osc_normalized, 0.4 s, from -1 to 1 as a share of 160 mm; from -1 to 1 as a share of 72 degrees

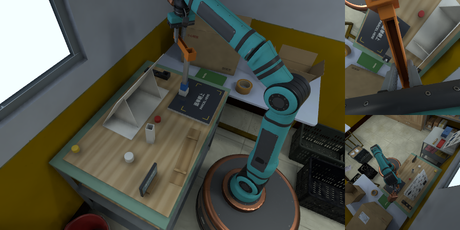R 632 -204 422, 2 -1 -100, 68 73 1, 21. Base. Camera 297 618 959, 25 -58 -78, -90 -43 4

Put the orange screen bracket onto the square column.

[-0.057, -0.465, 0.028, -0.002, -0.001, -0.225, 1.00, 0.000, 0.000, 0.000]
